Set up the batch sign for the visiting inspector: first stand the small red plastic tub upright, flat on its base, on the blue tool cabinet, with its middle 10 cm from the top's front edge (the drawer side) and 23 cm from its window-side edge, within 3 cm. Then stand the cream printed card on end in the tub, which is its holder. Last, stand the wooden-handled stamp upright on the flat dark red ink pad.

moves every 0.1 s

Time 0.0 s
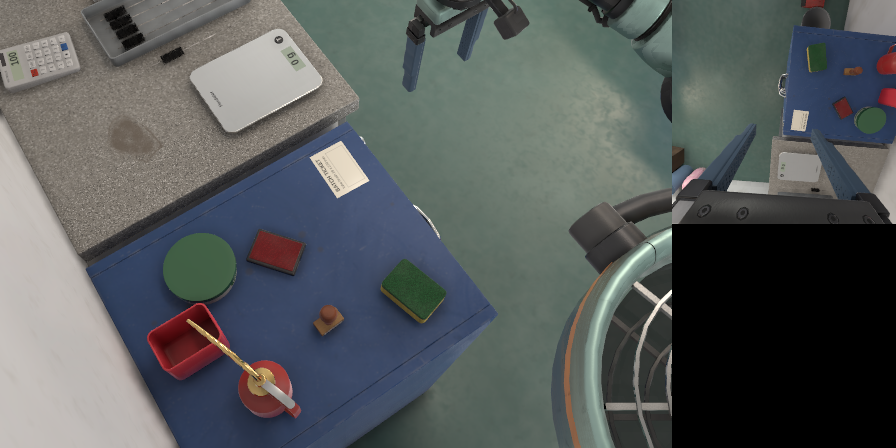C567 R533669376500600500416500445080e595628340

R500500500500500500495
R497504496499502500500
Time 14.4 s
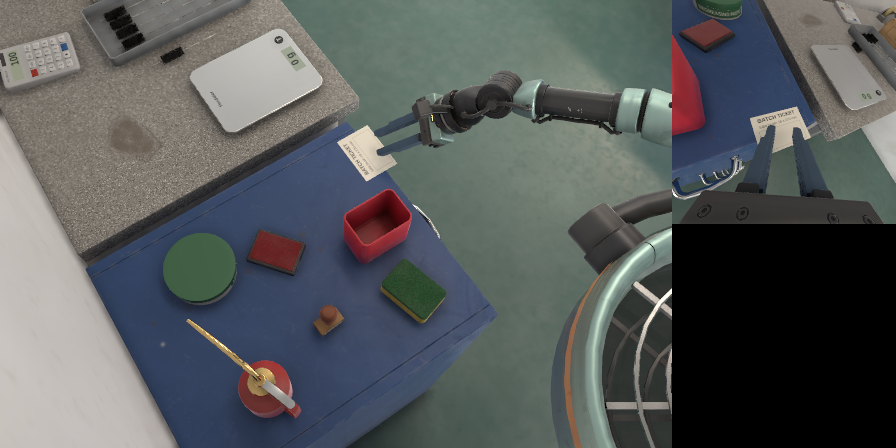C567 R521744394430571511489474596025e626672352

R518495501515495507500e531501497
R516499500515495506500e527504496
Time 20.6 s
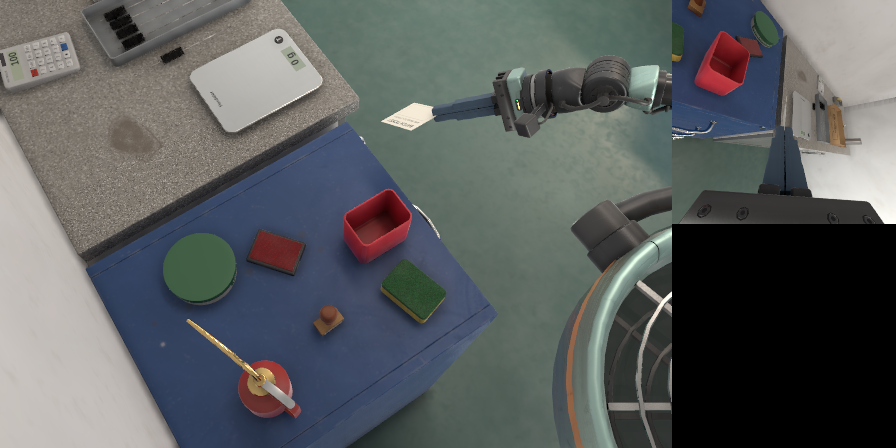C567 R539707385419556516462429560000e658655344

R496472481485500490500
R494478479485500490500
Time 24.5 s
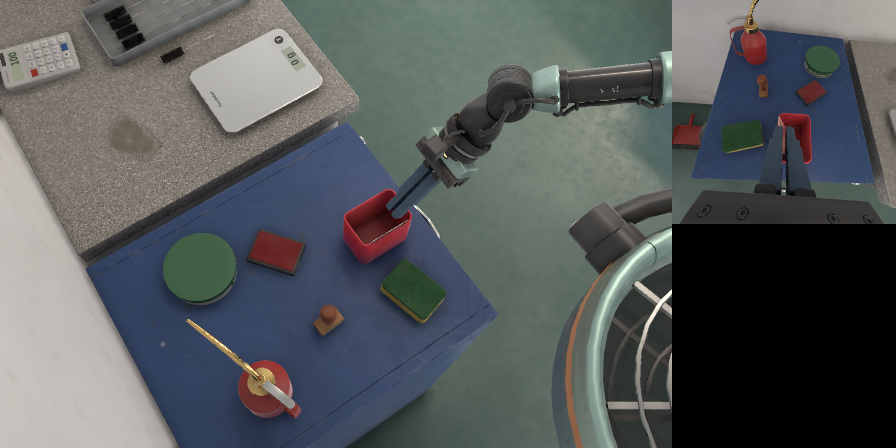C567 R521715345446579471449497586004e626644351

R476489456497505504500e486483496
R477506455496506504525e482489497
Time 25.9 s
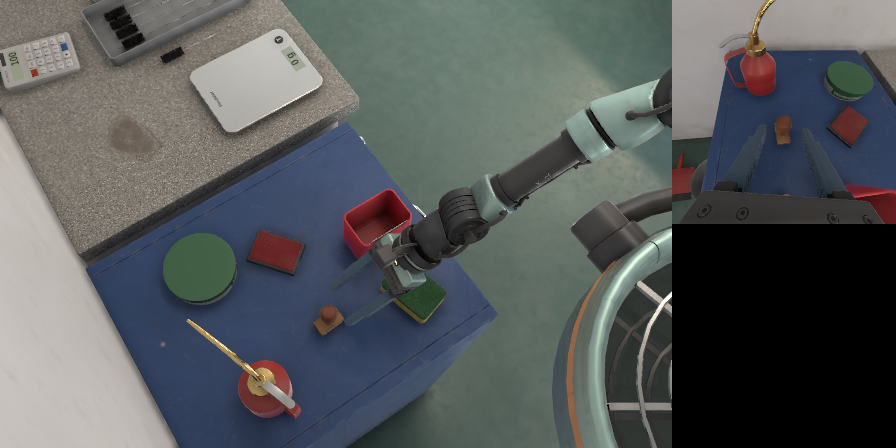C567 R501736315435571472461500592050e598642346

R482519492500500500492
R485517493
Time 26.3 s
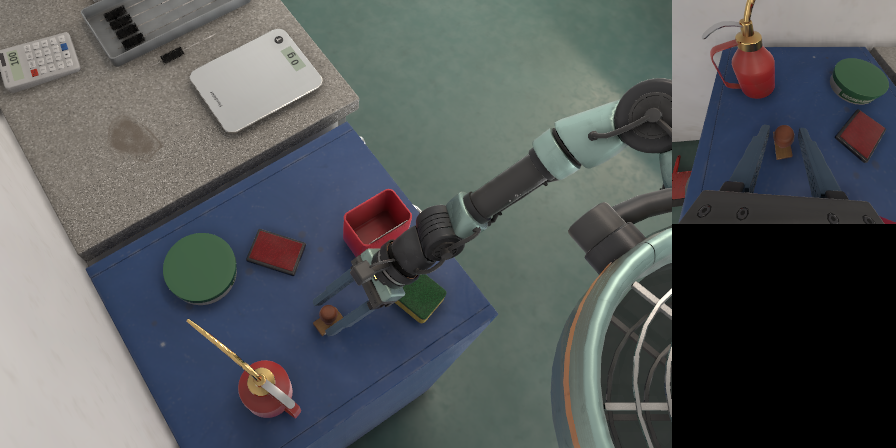C567 R494744312435571472461500592042e590648344

hold
R500500500
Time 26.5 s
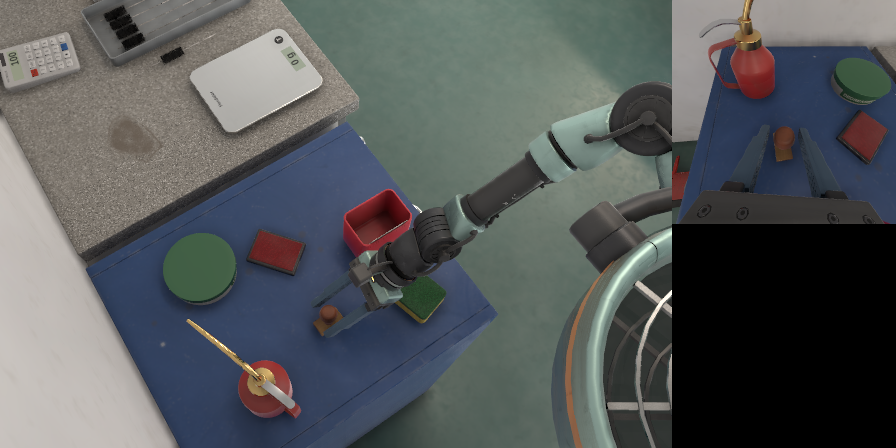C567 R494744312435571472461500592042e589648344

R500500500500500500460
R500500500500500500460
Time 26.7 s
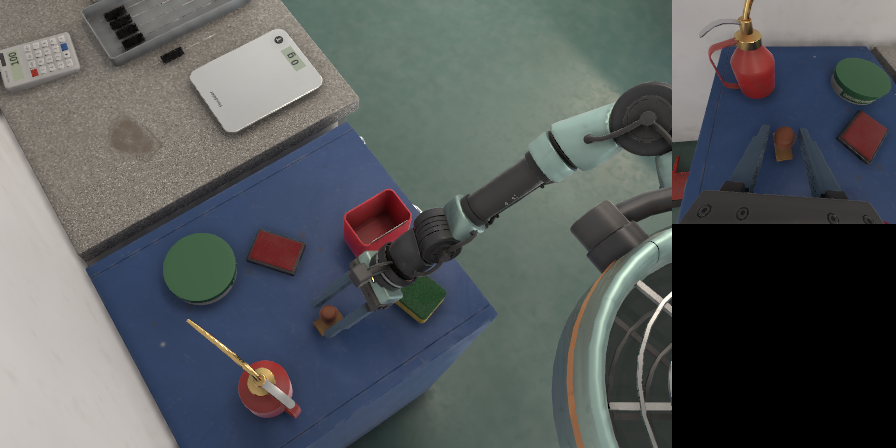C567 R494744312435571472461500592037e589648344

R500500501500500500463
hold
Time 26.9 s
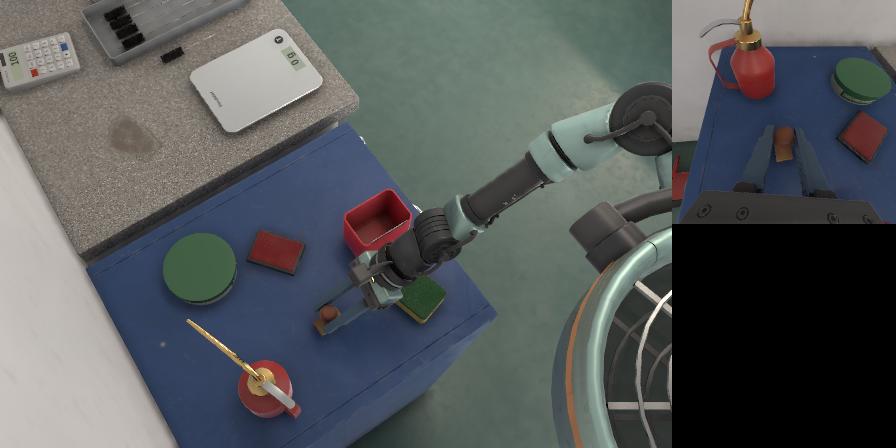C567 R494744312435571472461500592028e589648344

R500499500
R500492500
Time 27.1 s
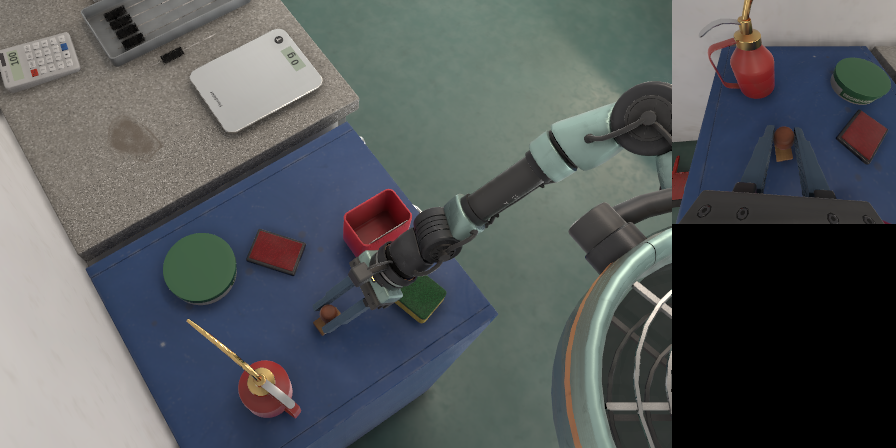C567 R494744312435571472461500592028e589648344

R500484500
R500481500
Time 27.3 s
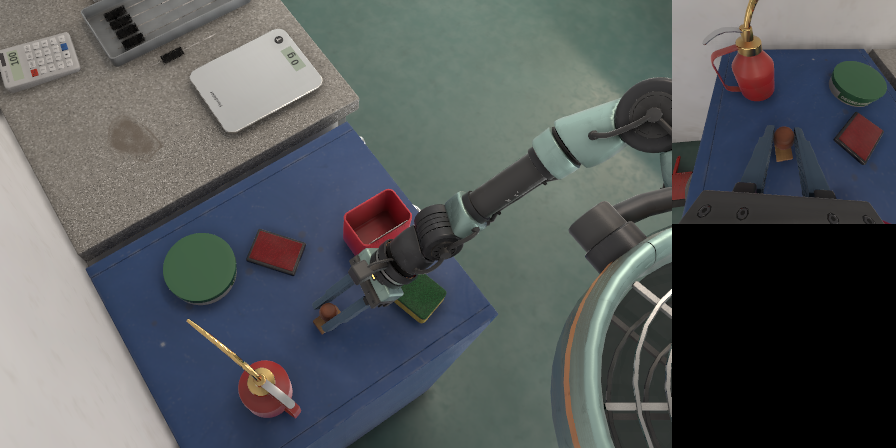C567 R494740312435571472461500592028e590646344

R500484499
R500490500
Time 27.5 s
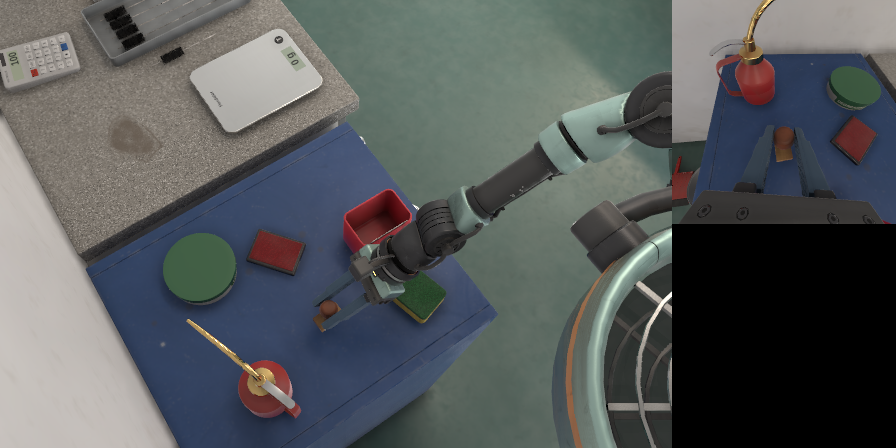C567 R494737312435571472461500592028e591643343

hold
hold
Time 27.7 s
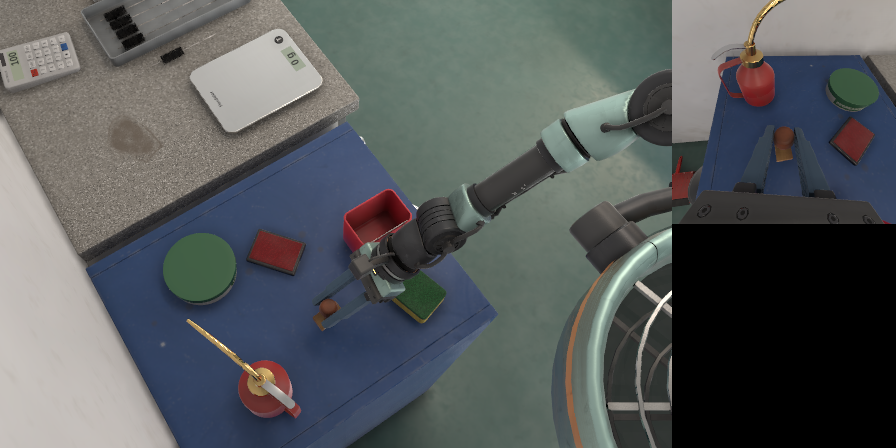C567 R494736312435571472461500592028e591643343

hold
R493498507
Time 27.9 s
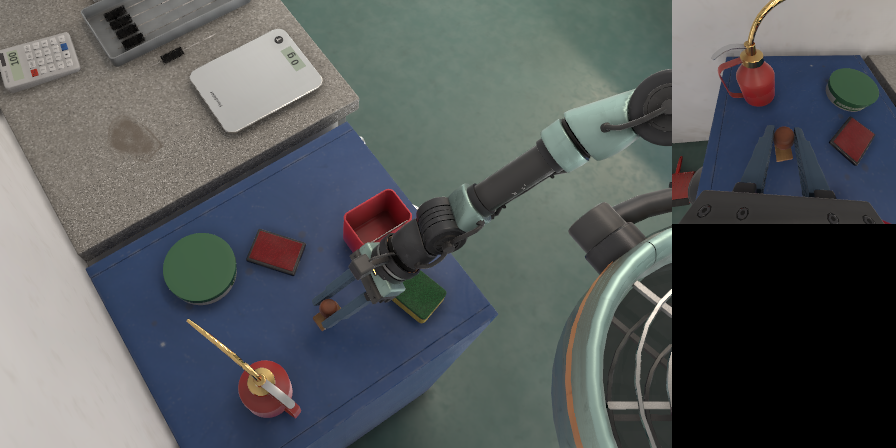C567 R494736312435571472461500592028e592643344

R486495515
R478492525
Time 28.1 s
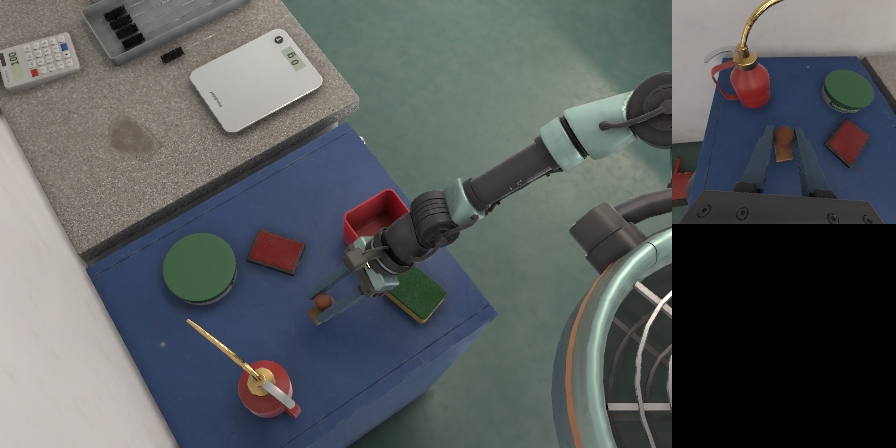C567 R491735315435571472461500592028e593647345

R472491533500500501500
R471493538
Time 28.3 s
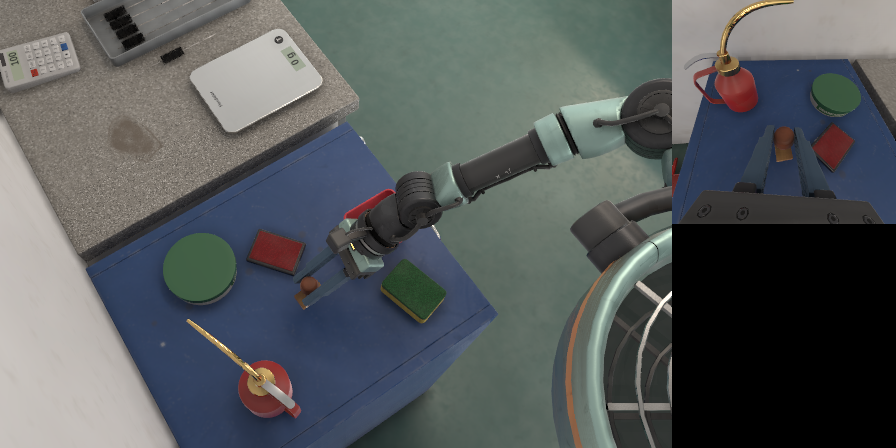C567 R485733322435571472461500592028e593655346

R471496539
R472502539
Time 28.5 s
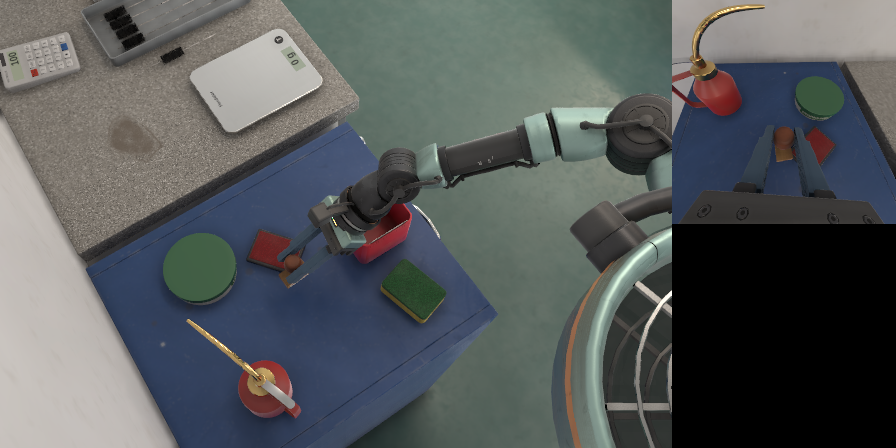C567 R478732331435571472460501592028e591662345

R476509538
R484515527
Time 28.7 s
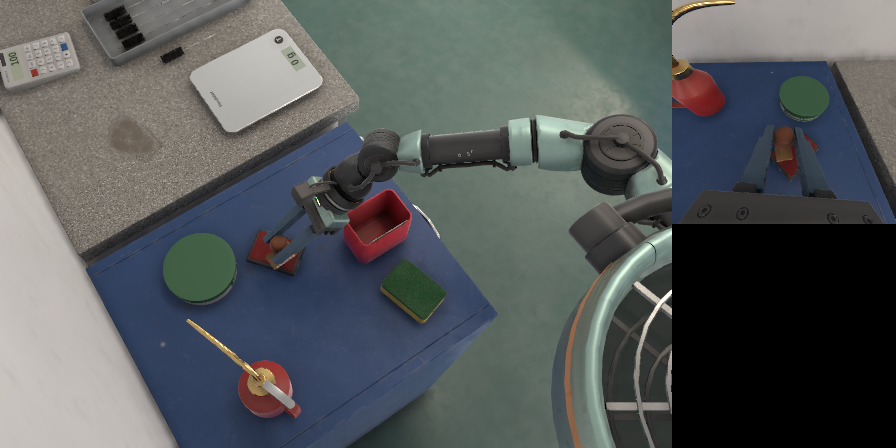C567 R473734339435571471460501592028e585669342

R491519515
R496516507
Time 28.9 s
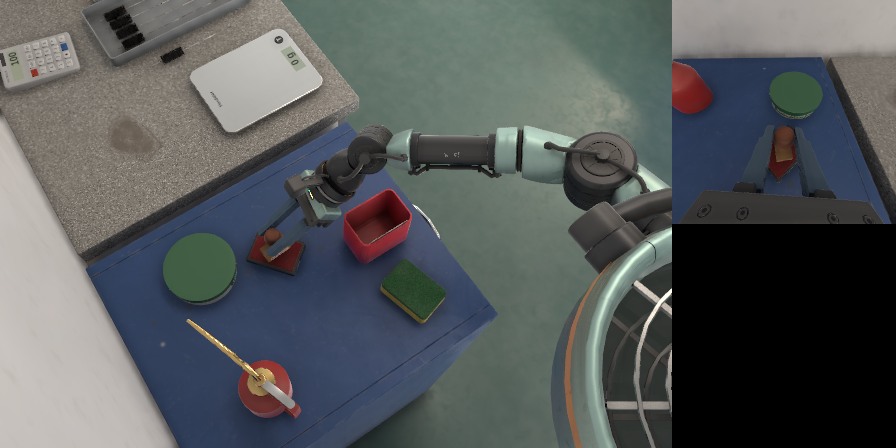C567 R471738342435571472460501592028e582673339

R499511502
R500505501
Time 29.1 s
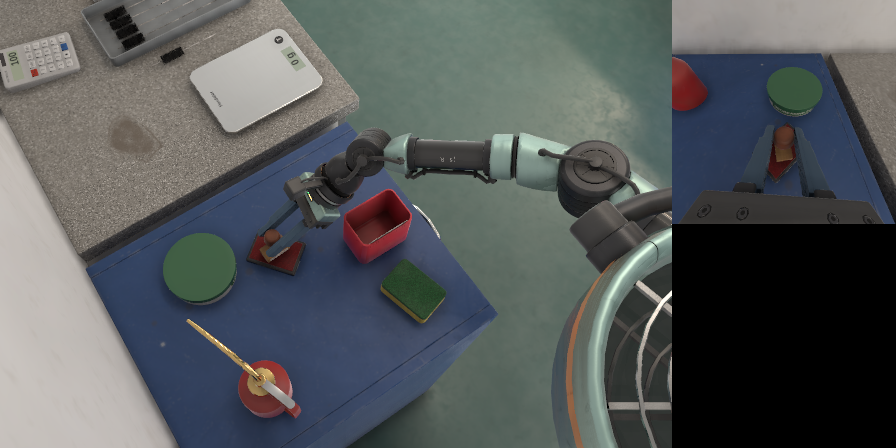C567 R471741343435571472461500592028e581675338

hold
hold
